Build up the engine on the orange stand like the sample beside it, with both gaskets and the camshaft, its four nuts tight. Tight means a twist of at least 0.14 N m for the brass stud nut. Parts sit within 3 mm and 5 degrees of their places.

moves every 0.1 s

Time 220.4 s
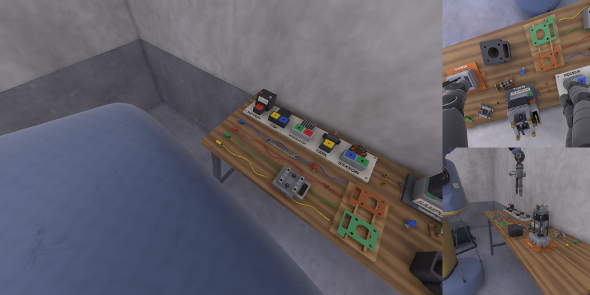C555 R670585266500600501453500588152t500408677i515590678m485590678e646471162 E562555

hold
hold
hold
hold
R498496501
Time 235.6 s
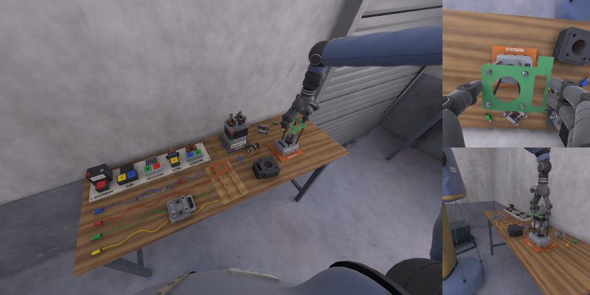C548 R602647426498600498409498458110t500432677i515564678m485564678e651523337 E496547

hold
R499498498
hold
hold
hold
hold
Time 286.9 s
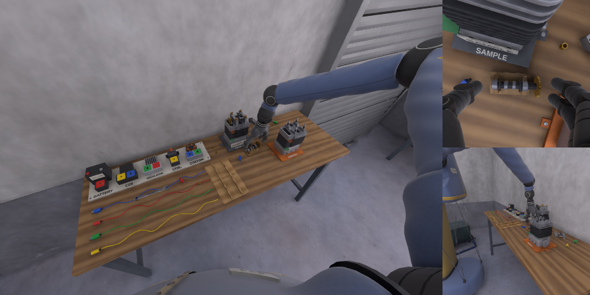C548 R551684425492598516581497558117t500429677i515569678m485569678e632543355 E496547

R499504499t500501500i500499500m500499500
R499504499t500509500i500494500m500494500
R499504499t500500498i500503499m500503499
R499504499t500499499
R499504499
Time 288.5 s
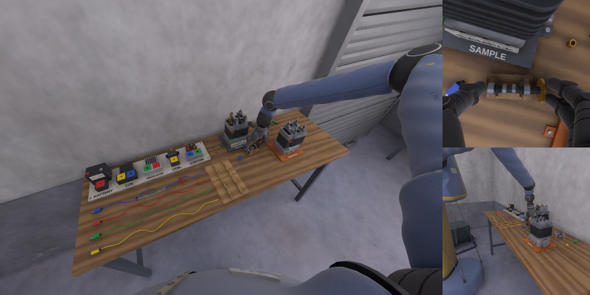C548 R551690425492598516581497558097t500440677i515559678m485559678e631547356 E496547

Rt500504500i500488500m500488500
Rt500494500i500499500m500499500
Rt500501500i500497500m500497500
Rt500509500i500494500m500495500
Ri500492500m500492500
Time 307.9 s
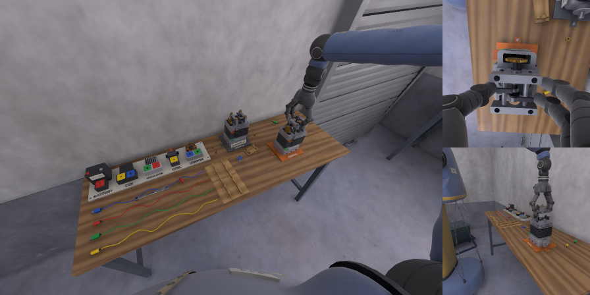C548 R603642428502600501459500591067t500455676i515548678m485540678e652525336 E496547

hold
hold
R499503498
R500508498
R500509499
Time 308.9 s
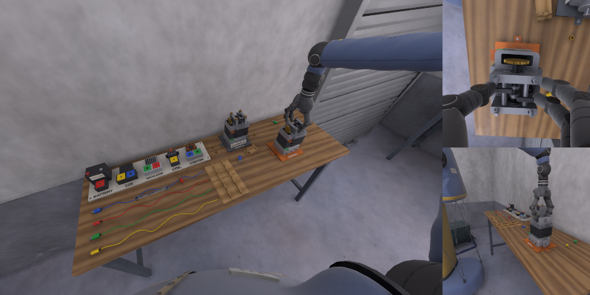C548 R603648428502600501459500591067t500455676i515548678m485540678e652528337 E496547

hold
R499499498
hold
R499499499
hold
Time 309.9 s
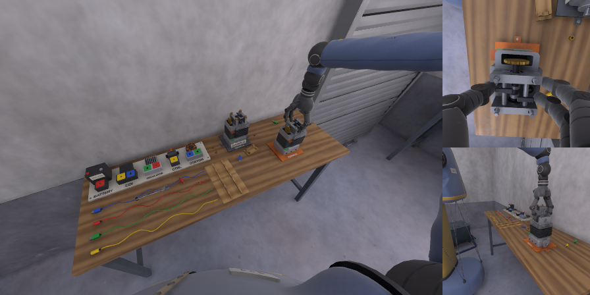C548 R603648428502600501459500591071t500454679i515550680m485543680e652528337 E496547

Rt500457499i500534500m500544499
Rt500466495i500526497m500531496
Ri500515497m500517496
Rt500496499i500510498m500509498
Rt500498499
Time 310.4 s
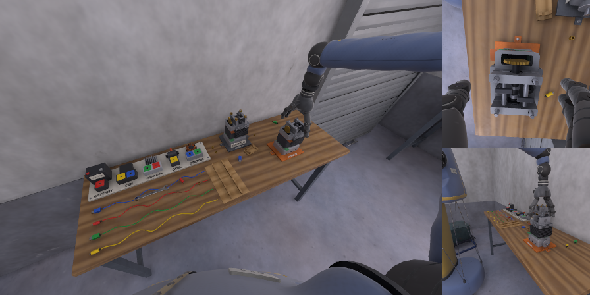C548 R603648428502600501459500591152t500410678i515588679m485590679e652528337 E496547

Rt500502499i500497499m500497499
R496495498500499500500t500510499i500489500m500488500
R492491495500496500500t500511499
R483493491500492500500t500511499i500490499m500490499
R472498486500488500500t500508499i500490499m500490499
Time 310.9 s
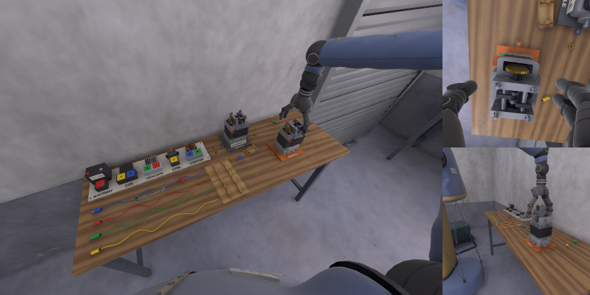C548 R598647425502600501451500587131t500422676i515576678m485576678e652527337 E496547

R460503481500482500500t500507500i500490499m500489499e492499507
R452507477500478500500t500506500i500488500m500488500e488497510
R448509474500476500500t500506500i500488500m500487500e486500512
R446511473500475501500t500507500i500487500m500487500e484503514
R445512473499475501500t500508500i500488500m500487500e482504516
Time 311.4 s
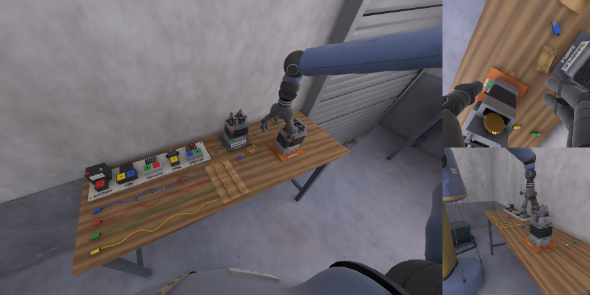C548 R574651414501600502422500562106t500431676i515560678m485559678e645525342 E496547

R446513473499475501500t500508500i500488500m500487500e477505519
R446514473499474501500t500509500i500488496m500487495e476505519
R446513474500475501500t500509500i500488491m500488490e472504520
R445513474500475501500t500510500i500487485m500486483e469504521
R445514473500474500500t500510500i500488486m500489487e466506522
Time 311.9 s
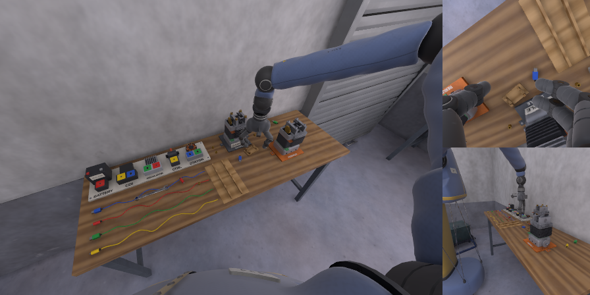C548 R541661398501600502401500513068t500446676i515538666m485536665e630526353 E496547

R446515473500474500500t500512494i500489491m500489492e463508522
R446515474499475501500t500512489i500490496m500490498e462508521
R446515474499475501500t500512485i500491499m500494500e458509521
R446516473500475501500t500512487i500494499m500494499e456511520
R447516473500475501500t500510492i500495500m500495500e455511518
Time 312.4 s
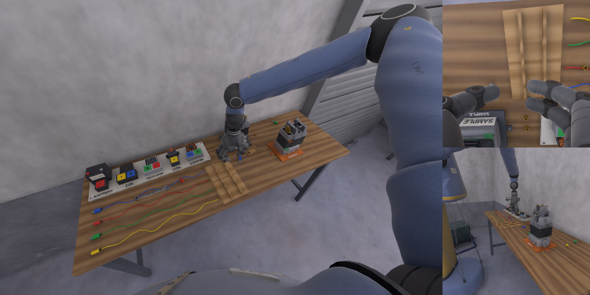C548 R515669385500600501405501469039t500464662i515525660m485526661e606529365 E496547

R447517474500474500500t500508497i500496500e453511517
R447517475500475500500t500506499e450512515
R446518474499475500500t500505500m500499500e448514514
R449518475499475500500t500503500e448513511
R452518476500476501500t500504499i500498499m500498499e451514508
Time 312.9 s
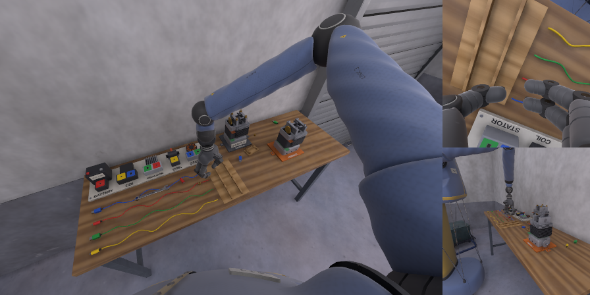C548 R486679371501600500431501428026t500473659i515521660m485522660e576535374 E496547

R459518480500480501500t500503500i500501500m500500499e457515505
R469515484500485501500t500502499i500498499m500498499
R482513490500490501500t500501500i500501500m500501500
R492510496501495500500
R497506498t500501501
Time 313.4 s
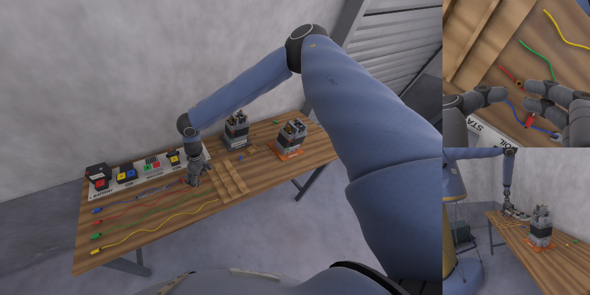C548 R472688364500600500452501412022t500476658i515521660m485521660e560540375 E496547

hold
hold
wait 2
R499501499
R499504499
R500505499499501500500
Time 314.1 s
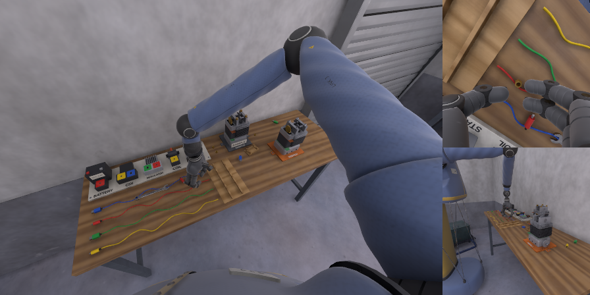C548 R472689364500600501452501412022t500477659i515522660m485521660e560542376 E496547

R500504499
R499504499
R499504498
R499504498500501500500
R499505499
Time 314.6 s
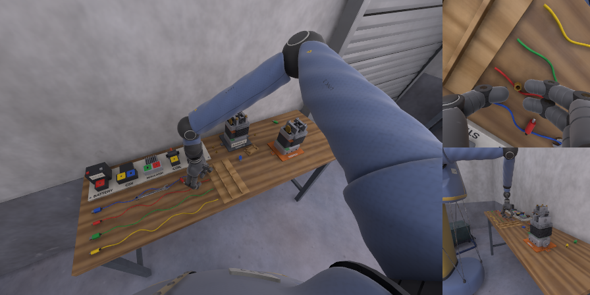C548 R472692364500600500451500413022t500477659i515522660m485521660e560544376 E496547

R499505499
R499505499
R499504499
R500504498
R500504498
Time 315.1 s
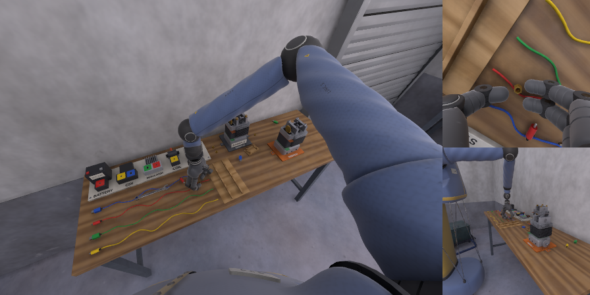C548 R472695364500600499450500413022t500477659i515522660m485521660e559547376 E496547

R499505499e498504500
R499505500e499503501
R500504499e499505500
R500504499e500506500
R499506498e500508500
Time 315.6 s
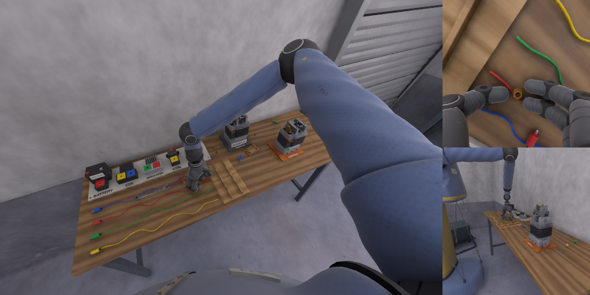C548 R472699363500600499450500413022t500477659i515522660m485521660e559549376 E496547

R499499499
R500499498
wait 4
Rt500502500i500499500m500499500
R499499500t500505500i500496500m500496500
hold
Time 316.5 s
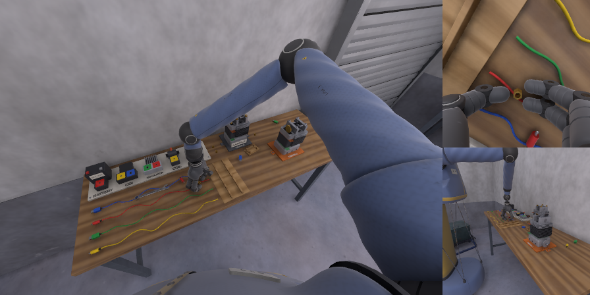C548 R472698364500600500450500413019t500479659i515521660m485521660e559548376 E496547

Rt500504500i500496500m500496500
Rt500503500i500496500m500495500
Rt500503500i500496500
Rt500503500i500496500m500495500
Rt500503500i500496500m500495500
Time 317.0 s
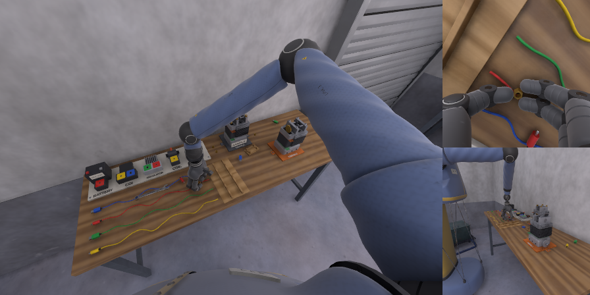C548 R472698364500600500450500413008t500484659i515515660m485514660e559548376 E496547

Rt500504500i500496500
Rt500504500i500496500m500495500
Rt500504500i500496500m500495500
Rt500499500i500500501m500501500
Rt500501498i500499499m500500499
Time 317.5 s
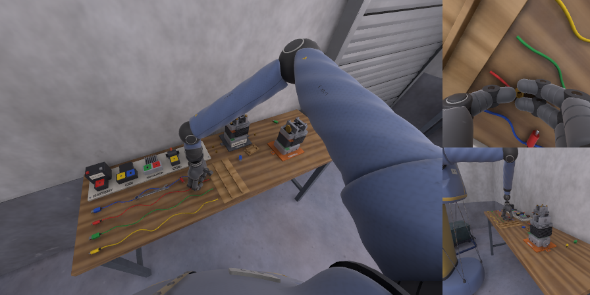C548 R472698364500600500450500413000t500488659i515511660m485509660e559548376 E496547

Rm500499498
Rt500502498
Rt500503499i500498499m500498499
R499499499
hold
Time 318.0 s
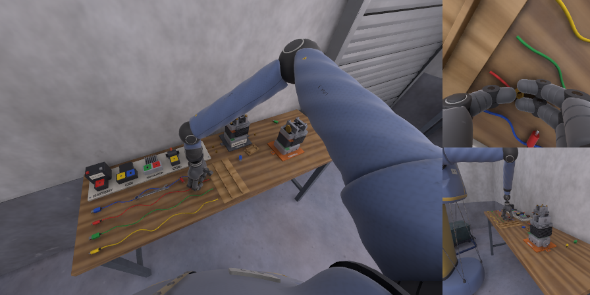C548 R472698364500600500450500413000t500488658i515511660m485510659e559549376 E496547

hold
R499493499
R501486500500498500500
R509482504500494500500
R518481508500490500500
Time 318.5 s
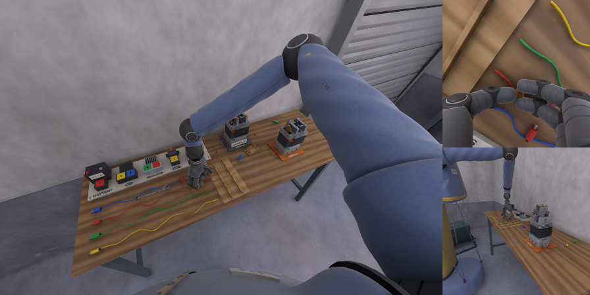C548 R474694365500600500454500411000t500489658i515511660m485510659e561544376 E496547

R529479513500484500500
R539476518500479500500e535469495
R545473521500475500500e540465492
R548473523500474500500e542467489
R550474524499473500500e542470487
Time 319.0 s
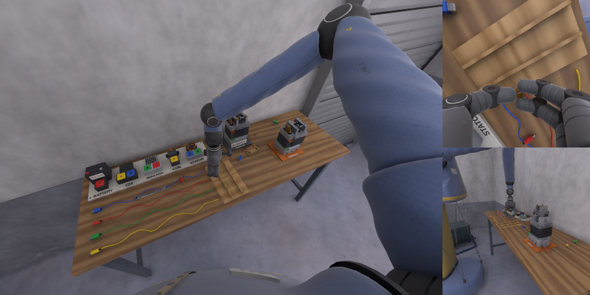C548 R495681375499600500493500400000t500489658i515511660m485510659e581528372 E496547

R550473524499473500500e541470485
R550474524500473500500e540471483
R550476523501474499500e538473482
R549476523500474499500e534476482
R548477523500474500500e538486482
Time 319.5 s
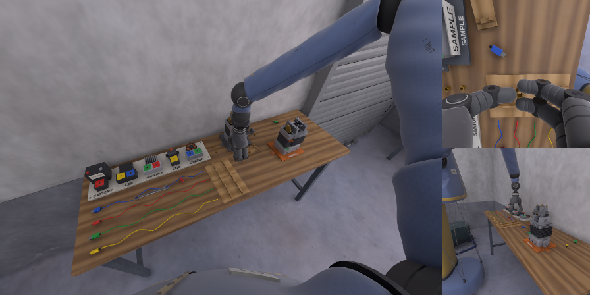C548 R523668389500600500543500410000t500489658i515511660m485510659e603511362 E496547

R549477524500474500500e553507481
R550477524500474499500e562526480
R553478525500473499500e562534478
R552479524500473499500e551527478
R552478524501473499500e536508479
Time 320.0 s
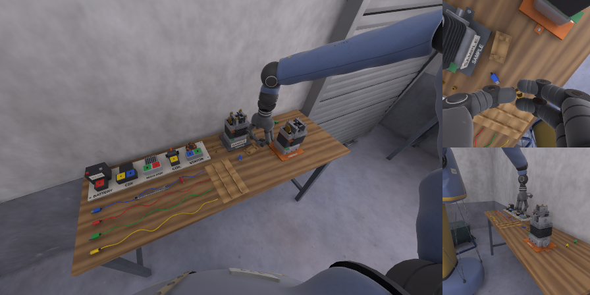C548 R549657402499600500579500438000t500489658i515511660m485510659e633521350 E496547

R550478524501473499500e524493481
R550478525500473499500e523500483
R551480525500473499500e523506484
R553482524500473500500e517499486
R553482525500473500500e510492489
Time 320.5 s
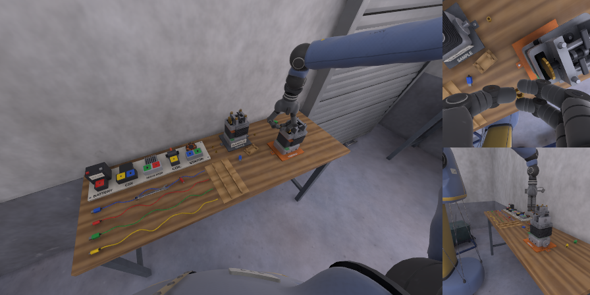C548 R581645417499600500600501490000t500489658i515511660m485510659e647519339 E496547

R552483525501473499500e505490492
R550484524501474499500
R545489521501477499500
R537495517501481499500
R525501511500487499500
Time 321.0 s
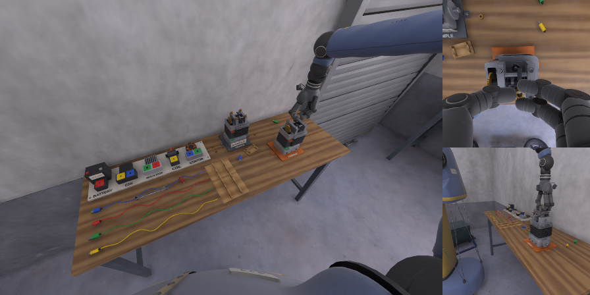C548 R607639430499600500594501535000t500489658i515511660m485510659e649514335 E496547

R513505506500492499500
R504504502
hold
hold
hold
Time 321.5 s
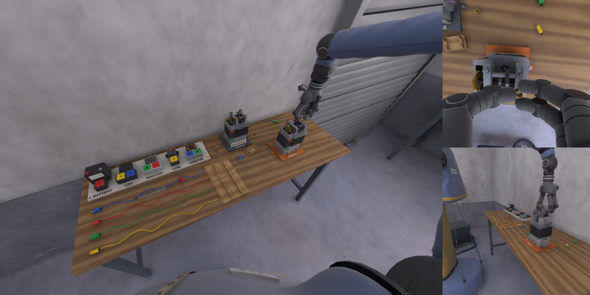C548 R611641432500600500591500542000t500489658i515511660m485510659e649515336 E496547

hold
R499499500
R498499502
R496499503
R496500503
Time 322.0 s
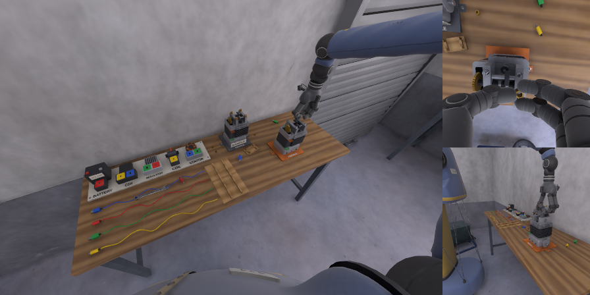C548 R611641433500600500591500542000t500489658i515511660m485510659e647515337 E496547

R496500504501500500500
R497499504
R497499503
R497500503
R496501503
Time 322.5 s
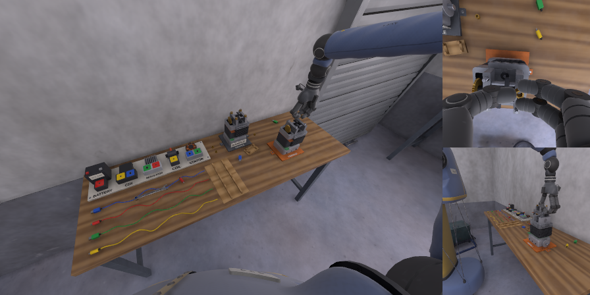C548 R609642436500600500591500542000t500489658i515511660m485510659e646516339 E496547

R496501503
R497501503
R498501503
R498502502
R498503500
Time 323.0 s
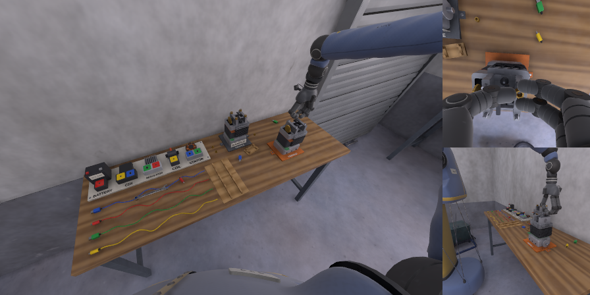C548 R608644438500600500591500542000t500489658i515511660m485510659e644517341 E496547

R499504499
R499504498
R499503498
R499501499
R499500499
R499498499
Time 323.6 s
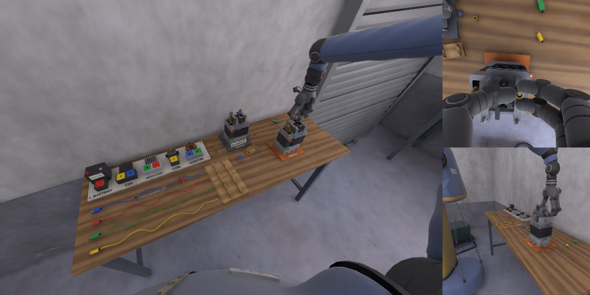C548 R608647438500600500591500542000t500489658i515510659m485510659e644519342 E496547

hold
hold
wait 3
R499499499501515500500
R499499500501530500500t500503498i500497499m500497499
R499499500500540500500
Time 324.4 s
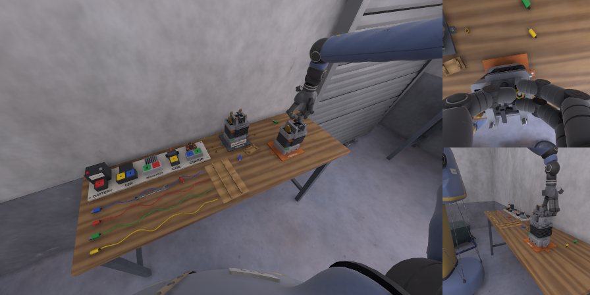C548 R608647438500600501599500513000t500489658i515509659m485509659e645521341 E496547

R499499500500547499500t500504498
R499498501500550499500m500497499
R499499501500550500500e500515504
R500499500500550500500i500497499
R501498499500551500500
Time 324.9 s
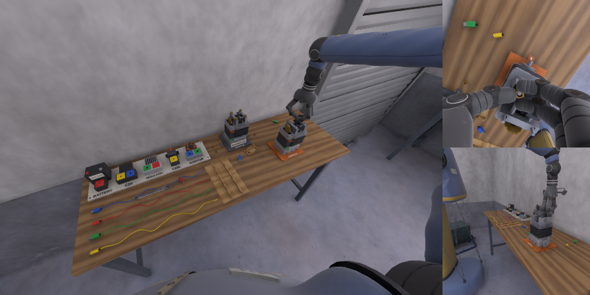C548 R608647439501600500568500427000t500489658i515509659m485508659e647528341 E496547

R501498499500550500500e501513502
R501499499500549500500
R500498499501548499500
R500498498501548499500
R500499498500547500500e499512503
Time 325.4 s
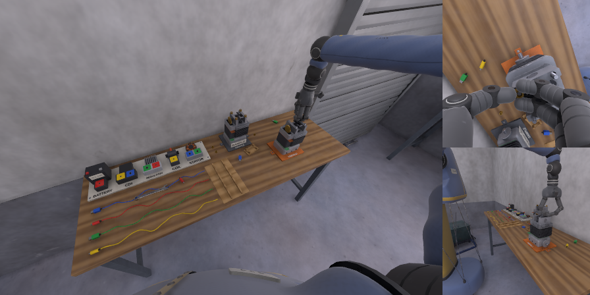C548 R609647439501600500481501402000t500489658i515509659m485508659e649534341 E496547

R500499497500548500500
R499498497500548500500
R500499497500547500500
R499499497500548499500e500510501
R499498496500548499500
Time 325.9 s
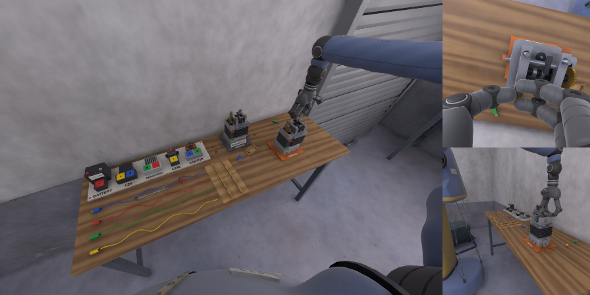C548 R610647439501600500410500456000t500488658i515508659m485508659e650539341 E496547

R498498496500547500500
R498499497501548500500e500509501
R497499497501548499500
R497498496500548500500
R497499497500547500500
